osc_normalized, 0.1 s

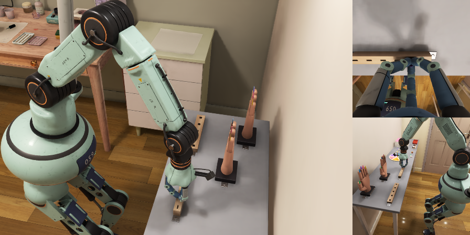R 438 -127 46, 1 0 -100, -46 -89 -1, 0, tips 0 -8 146, 6 3 146, -8 4 146. Base. Camera 588 -789 938, -19 74 -64, 97 25 1

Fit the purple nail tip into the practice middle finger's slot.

[0.000, 0.000, 0.022, 0.000, 0.000, 0.000, 1.00, 0.000, 0.000, 0.000, 0.000, 0.000, 0.000, 0.000, 0.000, 0.000, 0.000, 0.000, 0.000]
